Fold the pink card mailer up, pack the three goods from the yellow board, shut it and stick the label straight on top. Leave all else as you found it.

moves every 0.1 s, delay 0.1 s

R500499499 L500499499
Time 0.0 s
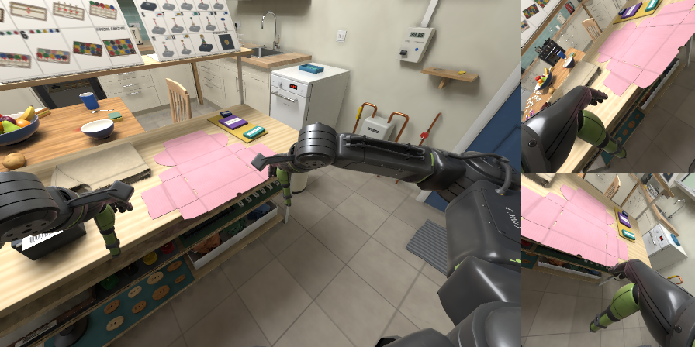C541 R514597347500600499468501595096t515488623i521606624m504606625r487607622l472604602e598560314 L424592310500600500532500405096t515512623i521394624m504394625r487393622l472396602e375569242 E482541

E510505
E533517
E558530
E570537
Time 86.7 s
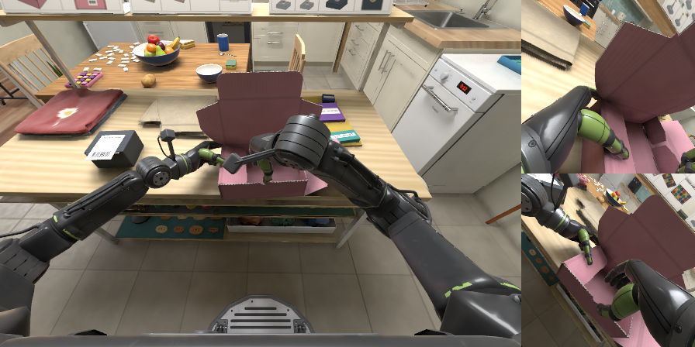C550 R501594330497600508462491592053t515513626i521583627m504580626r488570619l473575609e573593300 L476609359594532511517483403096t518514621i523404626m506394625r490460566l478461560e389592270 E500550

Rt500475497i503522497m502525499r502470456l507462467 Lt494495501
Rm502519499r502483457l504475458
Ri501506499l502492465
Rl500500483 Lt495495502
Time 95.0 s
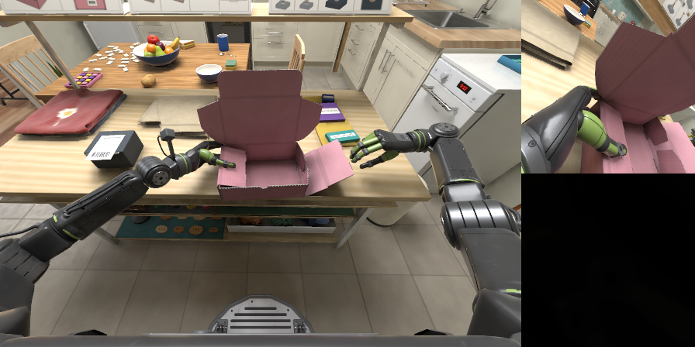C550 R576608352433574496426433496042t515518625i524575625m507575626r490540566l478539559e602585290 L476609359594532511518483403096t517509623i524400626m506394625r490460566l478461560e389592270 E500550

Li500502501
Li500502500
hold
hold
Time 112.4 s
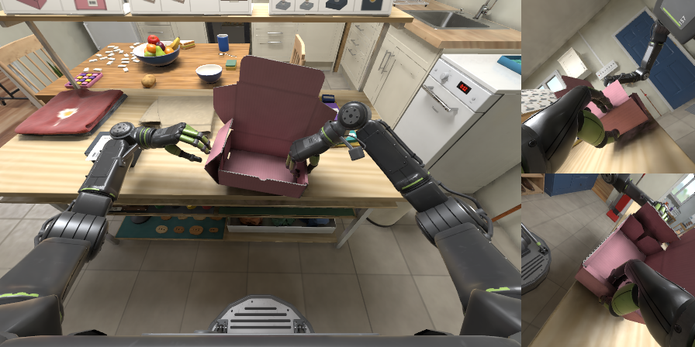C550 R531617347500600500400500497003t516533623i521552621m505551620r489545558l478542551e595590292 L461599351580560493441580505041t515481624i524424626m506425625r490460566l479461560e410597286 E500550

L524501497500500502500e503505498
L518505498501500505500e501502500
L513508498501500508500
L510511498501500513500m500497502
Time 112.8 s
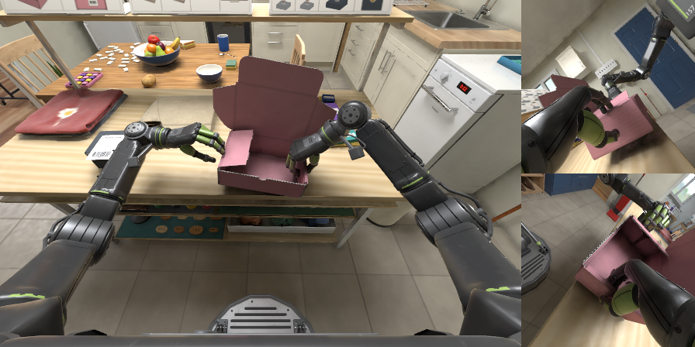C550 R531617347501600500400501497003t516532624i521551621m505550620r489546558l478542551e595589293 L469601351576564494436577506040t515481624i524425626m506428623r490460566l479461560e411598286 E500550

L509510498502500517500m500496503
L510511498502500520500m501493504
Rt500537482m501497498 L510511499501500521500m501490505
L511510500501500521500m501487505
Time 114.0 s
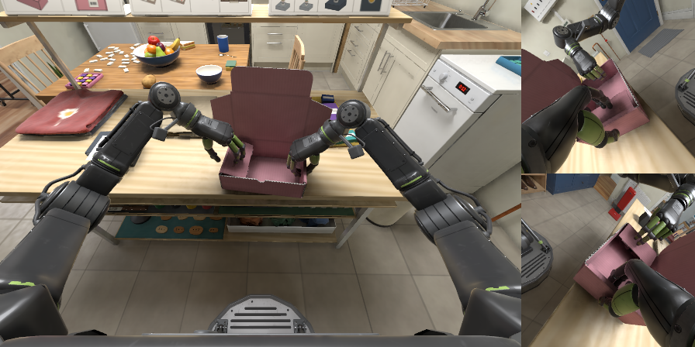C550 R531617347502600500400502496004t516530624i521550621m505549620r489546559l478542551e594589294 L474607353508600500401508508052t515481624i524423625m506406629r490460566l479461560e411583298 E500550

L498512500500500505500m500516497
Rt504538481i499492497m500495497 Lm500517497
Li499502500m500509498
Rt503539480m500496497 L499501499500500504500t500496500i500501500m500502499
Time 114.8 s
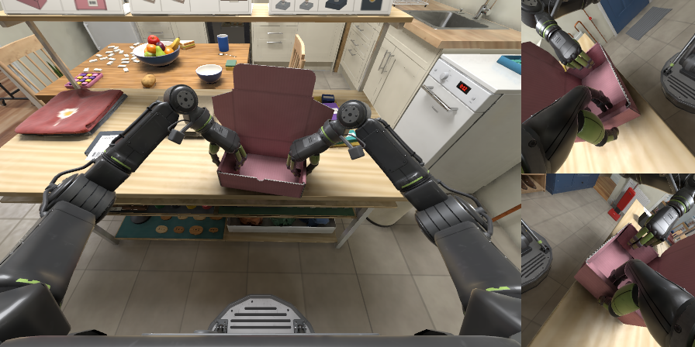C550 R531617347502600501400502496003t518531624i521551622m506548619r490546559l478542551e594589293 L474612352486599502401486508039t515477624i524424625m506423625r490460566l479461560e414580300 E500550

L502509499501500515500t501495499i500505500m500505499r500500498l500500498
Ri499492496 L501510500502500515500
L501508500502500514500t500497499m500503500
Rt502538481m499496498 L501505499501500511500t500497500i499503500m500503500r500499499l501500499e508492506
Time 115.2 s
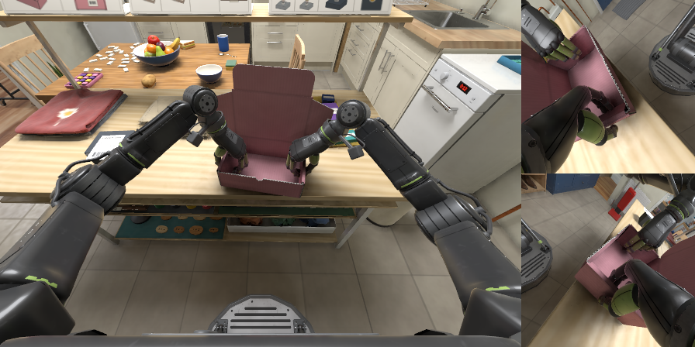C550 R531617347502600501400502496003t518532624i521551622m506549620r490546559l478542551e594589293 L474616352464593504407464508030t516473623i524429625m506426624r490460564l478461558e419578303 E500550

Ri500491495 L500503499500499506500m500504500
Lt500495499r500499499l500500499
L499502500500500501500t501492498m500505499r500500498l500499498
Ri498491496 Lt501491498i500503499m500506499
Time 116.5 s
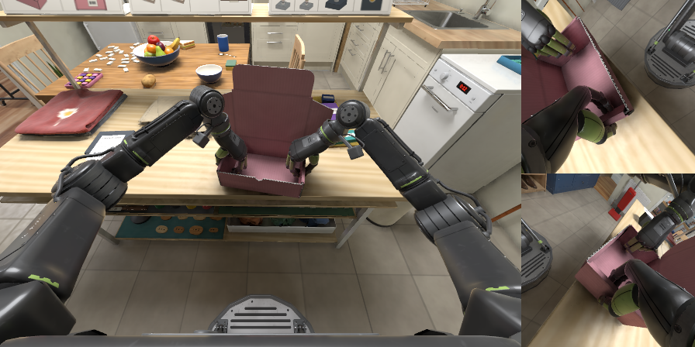C550 R531617347502600501400502496003t518532624i521551622m505549620r490546559l478542551e594589293 L473616352460592504409460508022t516467622i523432624m507429625r490459560l478460555e419577304 E500550

L496501500t501487496i499509498m499512496
L496501500
Lt502485495i499508498m500512496r499500500l500500499
Lt502484495i499509498m500512496
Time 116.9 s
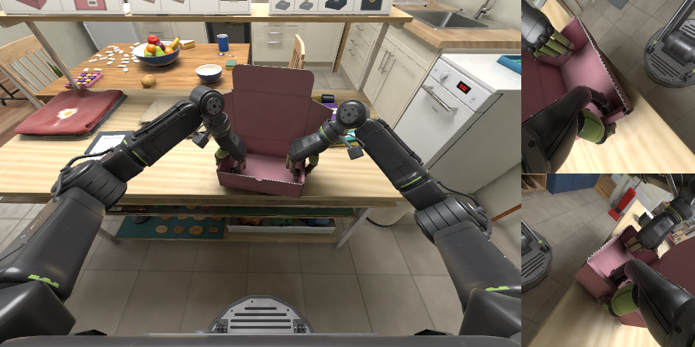C550 R531617347502600501400502496003t518532624i522551622m505549620r490546559l478542551e594589293 L472616352460592504409460508017t515466622i523435624m506432624r490458560l478460555e419576304 E500550

Rt500538481 Lt502483494i499509498m500512496r500500499
Lt502482494i500509498m499511496
Lt503480493i500509498m499511497l501499499
Lt503479492i499508498m499510497
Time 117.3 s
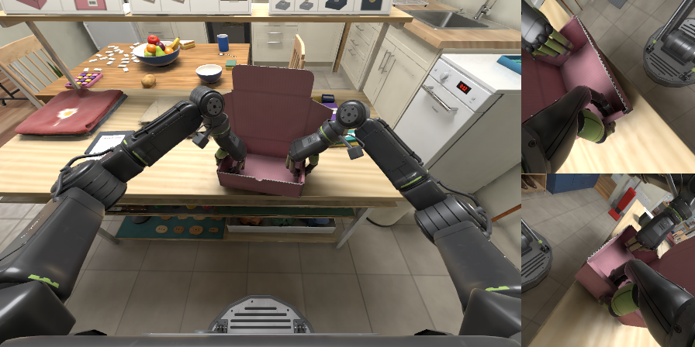C550 R531617347502600501400502496003t518532624i522551621m505549620r490546559l478542551e594589293 L472617352459591504409459508010t515463622i523440624m506438623r490457559l478460554e419576304 E500550

Lt503477491i499507498m500509497r500501499
L497500500500499496500t503476490i499508498
L495499500499499489500t503475489i499508497m500510496
L494498500498498483500t503474488r500501499l500500499
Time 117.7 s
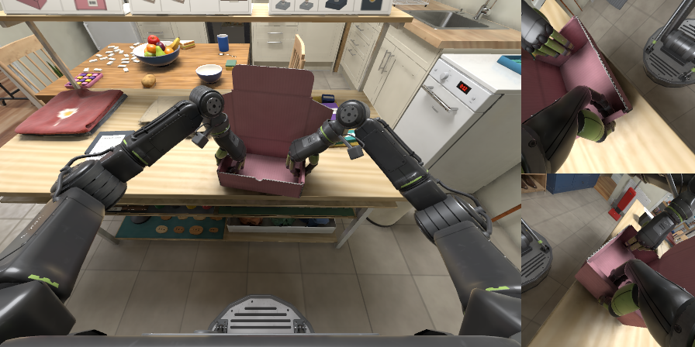C550 R531617347502600501400502496003t518532624i522551621m505549620r490546559l478542551e594589293 L472616352463593504408462509007t515463622i523442624m506440623r490456559l479459553e418577303 E500550

L492498501498498480500t504472487i499508497
L491499502498498481500t505469484i499505498r500502500
Rt503538481i499492496m500496497r500498499 L490502502498497484500t505466483m500503499r500502500
L490505502498496485500t505466483i499506497m500505498r500502500
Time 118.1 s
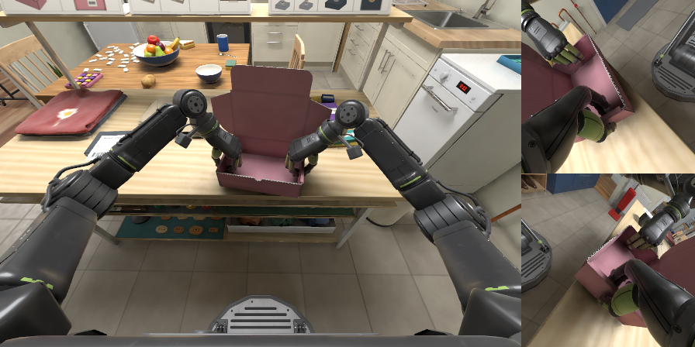C550 R530617347502600501400502495003t518532624i522552622m505549620r489546560l478542551e593589293 L472616352484599502402484512005t515466624i522447622m506446620r489453562l479459552e413581299 E500550

L490508502498495486500t505465482r500502499
L490508502498495488500t505464481i499506497m499505497l500499499
L490506502t505463480i499506497m499505497
L490506502
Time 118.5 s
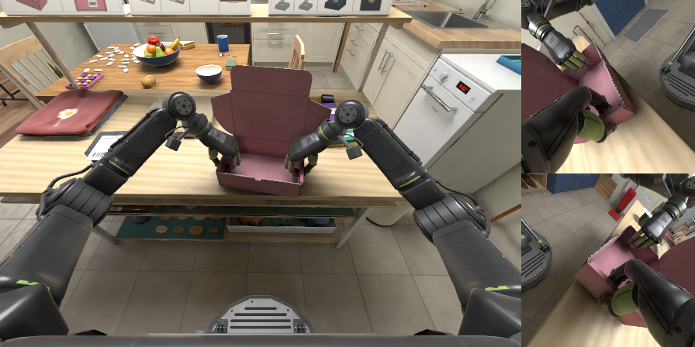C550 R530617347502600501400502495003t518532624i522552622m505549620r489546560l478542551e593589294 L472615352495600503401495512004t515467624i522449621m506448620r488450564l479458552e411583298 E500550

hold
hold
R503502503 L490500506
R503497507i499491496 L491496510
R505497515i498490495m500495497r500499499 L494495513497494494500
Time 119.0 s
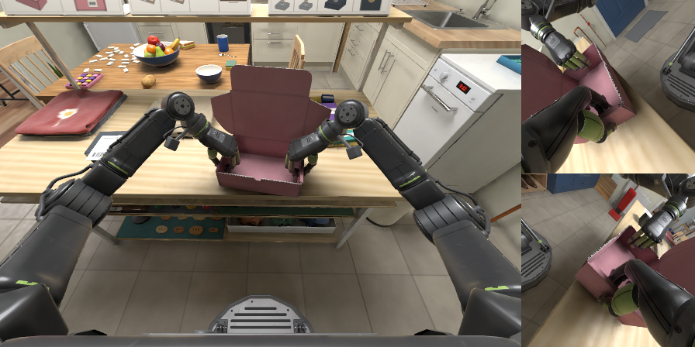C550 R530616348502600501400502495003t518533623i522553622m505550620r489547560l478542551e592588295 L471615353495600503401495512004t515467624i522449621m505448620r488450564l479458551e412582298 E500550

R506498521499503504500t502536482i498489495 L497497514
R507499523499504503500 L498498514499493495500r501504496
R507499523500504503500m499493496r500498499 L499498513499493495500
R507500524500504503500 L500498513499493495500t504463481
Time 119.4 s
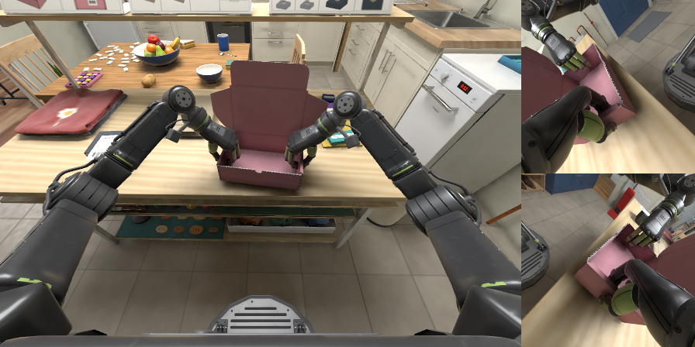C550 R531616356502600500400502496003t518533624i522552622m506550620r489548561l478542551e588585299 L472614358496600501400496509004t516467623i522448621m505448620r489450565l479458551e416580300 E500550

R507500525500505503500t502537481r500498499 L500498513
R506500525i499491496 L500498514500494496500
R506500524i499492496m501495496 L500499513500494496500
R505502515499504504500 L499501508
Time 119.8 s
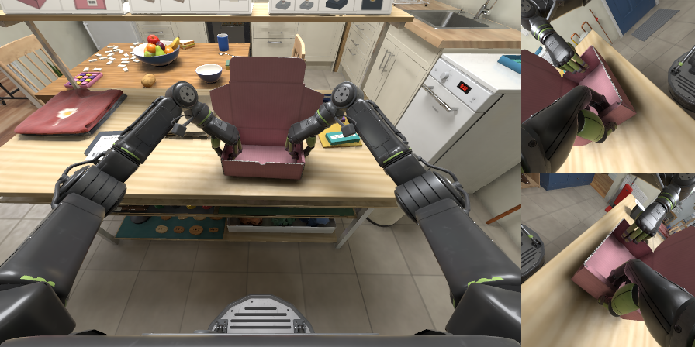C550 R532615367502600501400502497003t518531624i522551622m505549620r489548562l478542551e581580304 L473614363496600500400496504004t516466623i523448621m505448620r489450564l479458551e420578303 E500550

R504504506t503539480m500495497 L498502503
R505504501i498494497
R505504500499504503500 L498501500
Ri499494497
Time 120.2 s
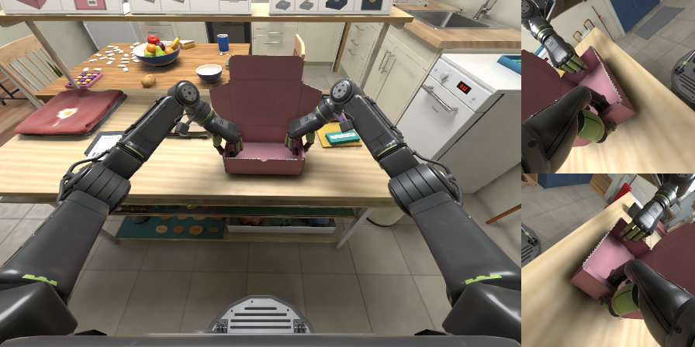C550 R532616369502600502400502498004t517531624i522550621m505549620r489548562l478542551e580579305 L474615365497600500400497503004t516466623i523448621m505448620r489450564l479458551e421578303 E500550

hold
Rt502532487i500495498m500496498r500499500 Lt502472488i499505498m500503498r500503498
Rt500511497i499499499m500499499 Lt501490497i500502499m500501499r500501499
Rt500499500i500501500m500501500r500500501 Lt500501500i500499500m500499500r501500500
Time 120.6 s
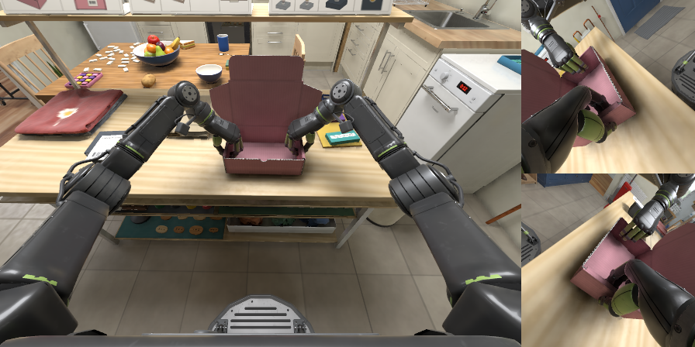C550 R532616369502600502400502498005t517530624i522550621m505550620r489548562l478542551e581579304 L474615365497600500400497503005t515467624i523447621m506447620r489450564l479458551e421579303 E500550

Rt500497499i500503500m500503500r500499500 Lt500503499i500497500m500497500r501500500
Rt500496499i500505500m500505500r500500499 Lt500504499i500495500m500495500r500501500
Rt499486499i500521503m500520503r500498500l501498502 Lt500515500i502480503m500481503r500502500l500502504
Rt499488500i501519504m501520505r501495501l501497504 Lt500513501i501482503m500483504r501507503l500503505
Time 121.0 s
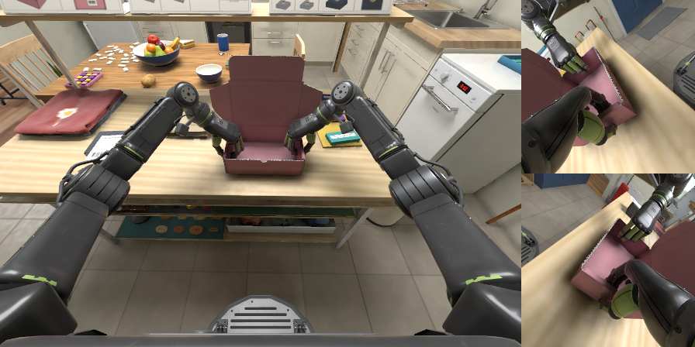C550 R532616369500600501400500500020t516523624i522559622m505558621r489549563l478542551e581580304 L474615365498600500400498502020t515474623i523439623m506439621r489450565l479459552e420579303 E500550

Rt499494501i501515503m501516504r501492504l500499504 Lt500508501i500488503m501487504r500508501l500502506
R505502500i501506501m501507502r502493503l500499503 Li500496501r501511500l500501504
Rt499502500r501494501 Lm500498501r500510499l500500503
Rr501494501l500500502 Li500499500m500499500r501508499
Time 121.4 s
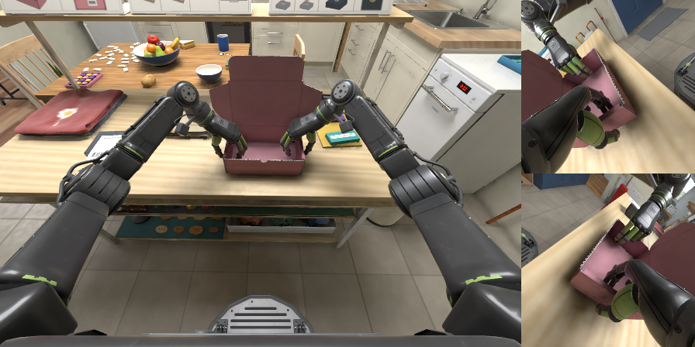C550 R531615369500600501400500499042t515517625i523574625m506574625r490543565l478539556e580580304 L475614365499600500400499502041t515482624i524426625m506426625r489458568l478461558e421579303 E500550

Rt500501500m500501500r501494502l500500502 Li500499500m500499500r501507497
Rr501494502
Ri501501500r501494501l501500502
Lr501505496
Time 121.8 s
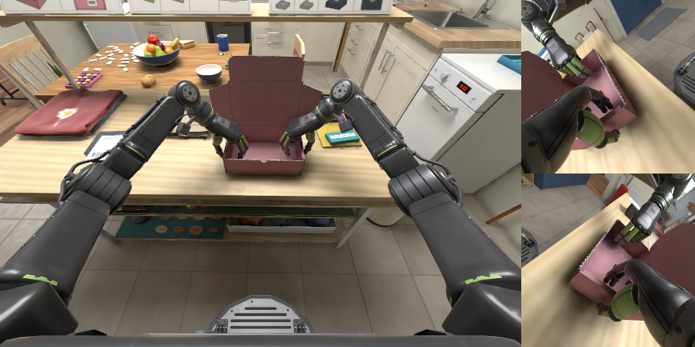C550 R531615370500600501400500499041t515518624i523575625m506575625r490539567l478539558e580579304 L475614365498600500400498503042t515482624i524425625m506425625r490461568l478461559e421579303 E500550

Lr501504496
R509503499r500496500l500500501 L491500500r501503495
R509487499 L491484505
R510470499r500496499 L492466510500498498500
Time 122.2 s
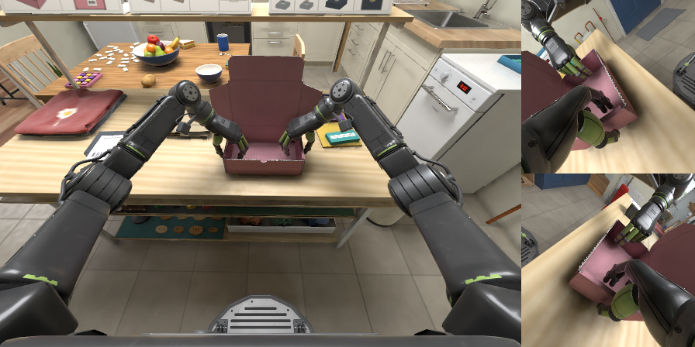C550 R532613369501600500400501499042t515518625i524575625m506575625r490537569l479539559e580578304 L474612366497600500400497503042t515482624i524425625m506425625r490463566l478461559e421577304 E500550

R507457498499503502500 L497455512r500501497
R503457497500502503500r500503500 L501456511501500497500r500498502
R508475499500501508500r500504500 L494475508500500492500r499497503
R515495500500500514500r500504500 L486495504500500485500r499497503
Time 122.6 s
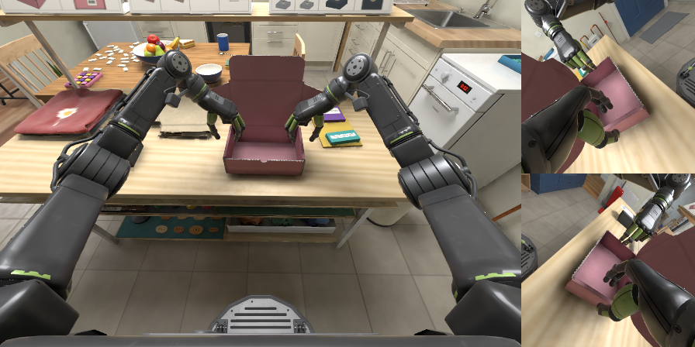C550 R534598369495600500400495502042t515518625i524575625m506575625r491537567l479539559e583573305 L473596371504600500400504502042t515482624i524425625m506425625r490462565l478461559e423568307 E500550

R518506502500500517500r500503499 L481507503499499482500r500498501
R516509502501500517500 L482508503500500484500
R510513500501500510500 L489513501500500490500
R504517499500500503500 L497517499
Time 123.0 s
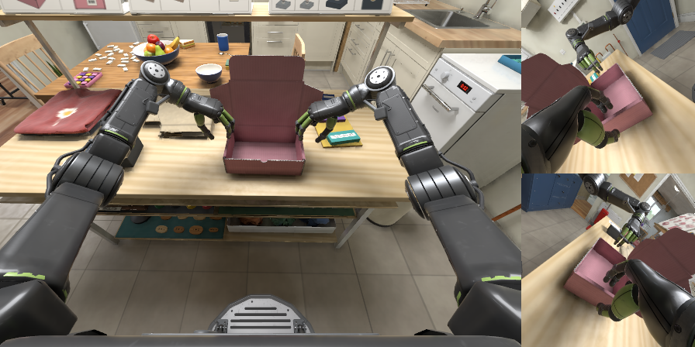C550 R540602370474597501404474502042t515518625i524575625m506575625r491540566l479539559e587579301 L467600372525597500403525502042t515482624i524425625m506425625r490460566l478461559e420574304 E500550

R500514499 L501515498
R499510499 L500510498
R500511498 L499509499
R500513499i499500500 L500511499
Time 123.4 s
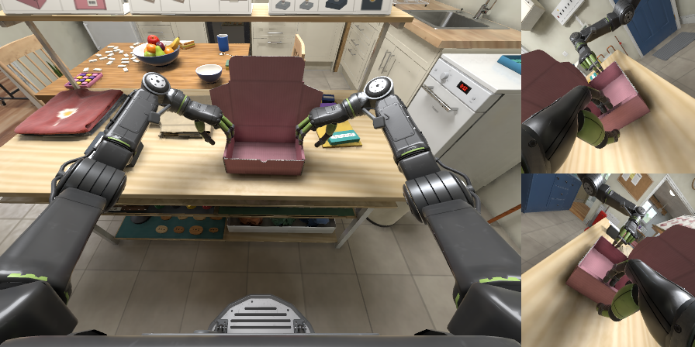C550 R540606371472596501404472502042t515518625i524576625m506576624r491540566l479539559e586581302 L467604372527596501404527502042t515482624i524425625m506425624r490460566l478461559e420576304 E500550

R500513499m501499502 L500511499m500500501
R500510499m501499502 L499509500m500500502
R501501499 L498499500e498495501
R501491499i500499501 L498489499e496491503
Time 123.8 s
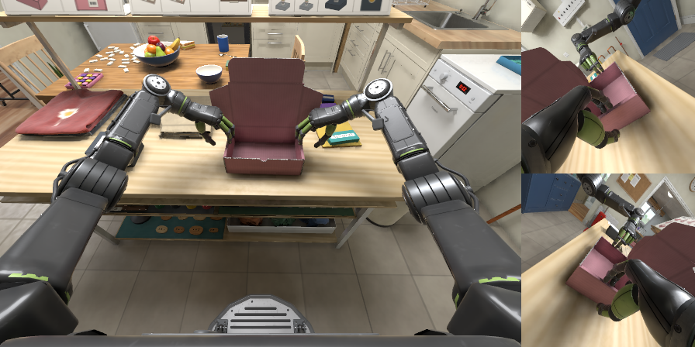C550 R540606371472596501404472502043t515518625i523576625m506576625r491540566l479539559e586580302 L467604373527596500404527502042t515482624i524424625m506425625r490460566l478461559e420575305 E500550

R500481499m501499502 L499480499m500499502
R500475497i500499500m500499500 L500475498
R501482496e503491502 L500482497m500500499
Re502494501 L500492497
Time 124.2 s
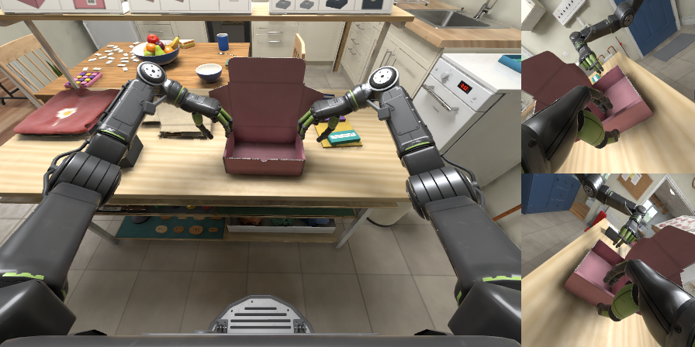C550 R541598370473596500404473502041t515518625i523574626m507575626r491540566l479539559e587577302 L467596372526597500403526502042t515482624i524425625m506424626r490460566l478461559e419572304 E500550

hold
hold
Rm500501500
hold
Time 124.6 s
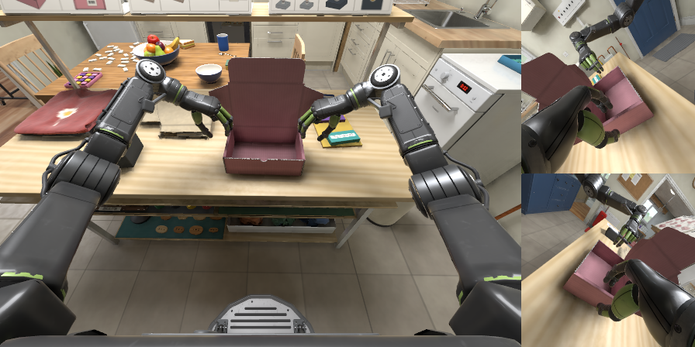C550 R541599370474596500404474502041t515518625i523574626m507575626r491540566l479539559e588577302 L467597372526597500403526502042t515482624i524425625m506425625r490460566l478461559e419572304 E500550

R499498498
R499498498 L499499498
R499498499
hold
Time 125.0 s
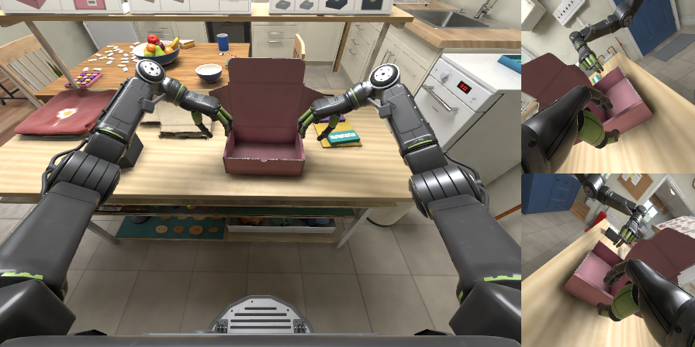C550 R540598370474596500404474502042t515518625i523574626m507575626r491540566l479539559e588577302 L466597372526597500403526502042t515482624i524425625m506425625r490460566l478461559e419572304 E500550

hold
hold
R524487488t500489500i500512500m500511500 L487489480
R547478478500501500500t500477500i500524500m500523500 L475480465499499499500
R555484477500504498500t500473499i500526500m500528500 L473481474493493494500
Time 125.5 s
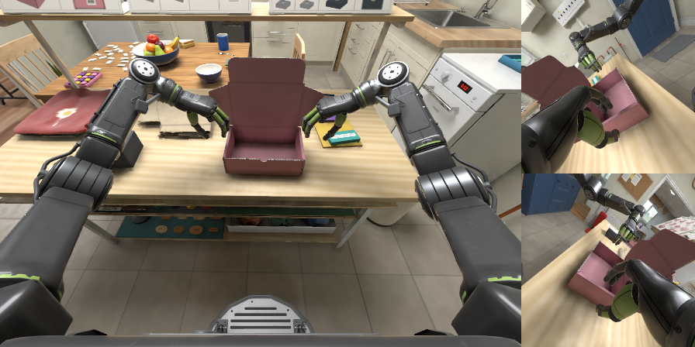C550 R550594365474597501404474503064t515507625i523587626m507587626r491540566l479539559e595576298 L461593364526597500403526501042t515482624i524425625m506424625r490460566l478461559e410575299 E500550

R551498482499507496500t500480498 L480488494485487489500
R550506486498509494500i500508499 L482494506481484487500
R550508487498509494500i500504499 L483495508481484488500
R550506486498509494500 L482494506482484488500
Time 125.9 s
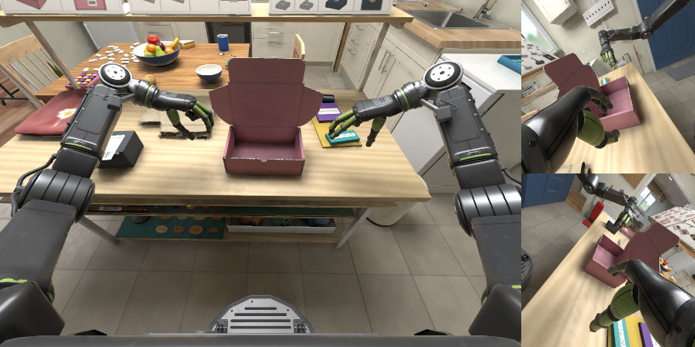C550 R572595359481598502403481515096t515488623i524605625m507606626r491540566l479539559e607577289 L454589364544588484412539473042t515482624i524425625m506424625r490460566l478461559e407576297 E500550

R549504485499508494500 L482493505482484487500
R549505485498509494500e521493480 L481493505482483487500
R549506486498509494500e520491480 L482494505482483487500
R548506486498509494500 L482495505482484488500
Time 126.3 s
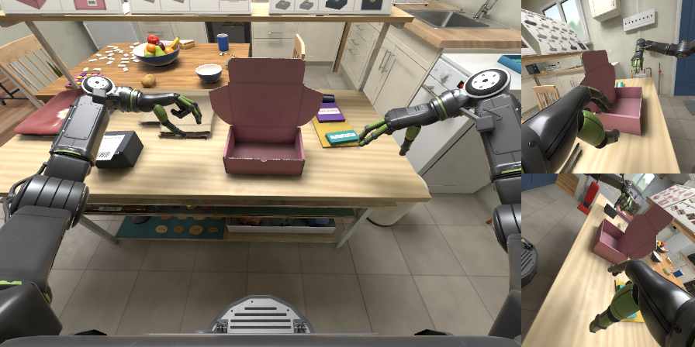C550 R594598354490599501405490528096t515487623i524606624m507606626r491540566l479539559e616574280 L447586367565572476431543442042t515482624i524425625m506424625r490460566l478461559e404578294 E500550

R548506486499509494500 L482494505482484488500
R549505487499509495500 L483494505482483487500e487506488
R546505487499508495500 L483495504482483487500e486508485
R528503491499505496500 L482494504482484487500
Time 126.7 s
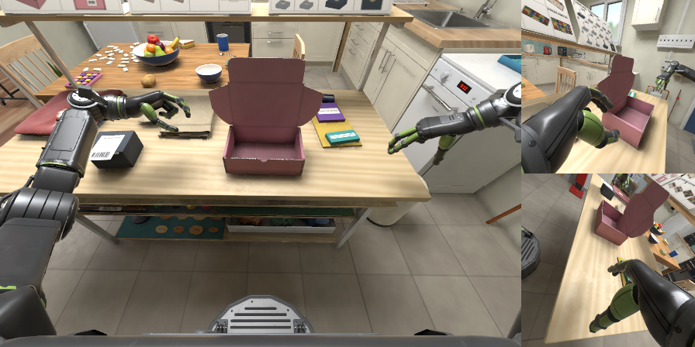C550 R615600349498600500409498540096t515487623i524606624m507606626r491540566l479539559e622571273 L440583369583552477456534417042t515482624i524425625m506424625r490460566l478461559e399581289 E500550

L482494504482484487500
L482495504482483488500
R498498500 L483495503482483488500
L484494502482484487500
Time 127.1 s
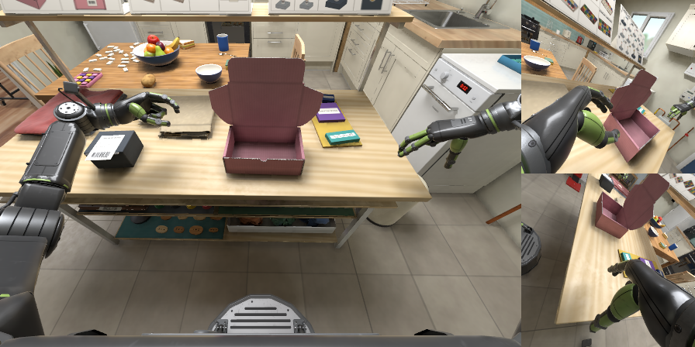C550 R618601348499600500409499542096t515487623i524606624m507606626r491540566l479539559e623571272 L433580372595530488483515403042t515482624i524425625m506424625r490460566l478461559e393585281 E500550

L485495502483485488500
L490496501490490492500
hold
hold
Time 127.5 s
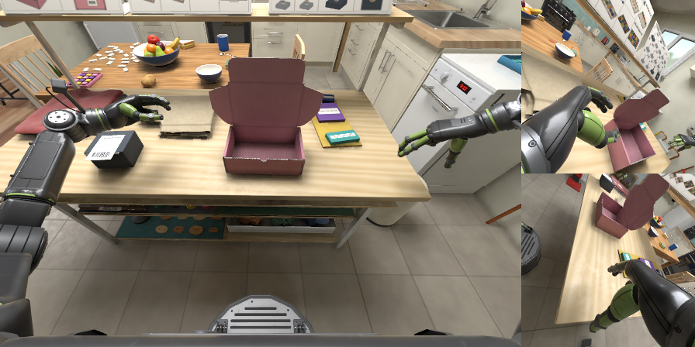C550 R618601348499600500409499542096t515487623i524606624m507606626r491540566l479539559e623571273 L429578373599517499499500400042t515482624i524425625m506424625r490460566l478461559e390587276 E500550

hold
hold
B500500501
B503496508
B509489521
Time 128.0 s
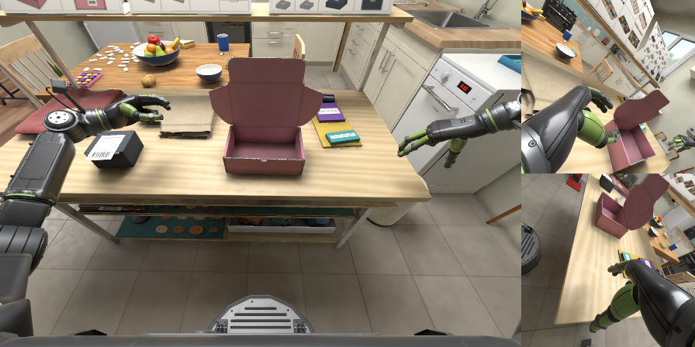C550 R618600348499600500409500542096t515487623i524606624m507606626r491540566l479539559e623571273 L429578373599517499499501400042t515482624i524425625m506424625r490460566l478461559e390587276 E500550

B517481536
B523474548
B528468559
B531464568
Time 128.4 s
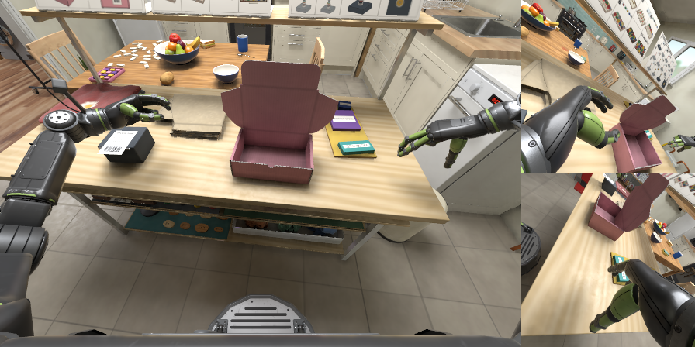C550 R618601348499600500409499542096t515487623i524606624m507606626r491540566l479539559e623571273 L429578373599517499499500400042t515482624i524425625m506424625r490460566l478461559e390587277 E500550

B533463572
B534463572
B534464570
B531467565
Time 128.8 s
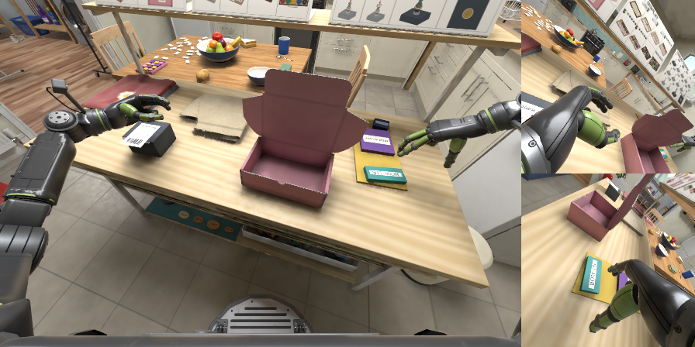C550 R618601348499600500409499542096t515487623i524606624m507606626r491540566l479539559e622571273 L429578373599517499499500400042t515482624i524425625m506424625r490460566l478461559e390587276 E500550

B526471556
B520476545
B514484531
B507492516
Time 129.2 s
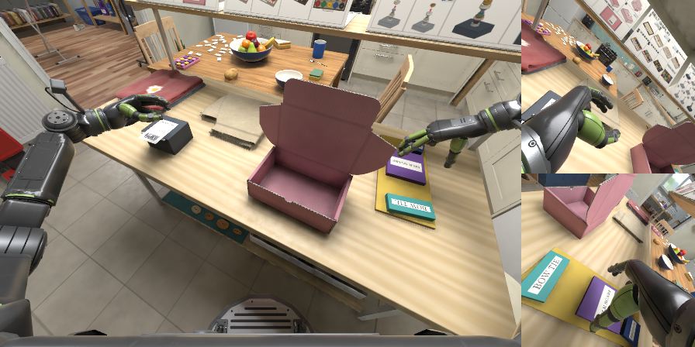C550 R617601348499600499409499542096t515487623i524606624m507606626r491540566l479539559e622571272 L428578373598517499499500400042t515482624i524425625m506424625r490460566l478461559e389587275 E500550

hold
hold
hold
hold
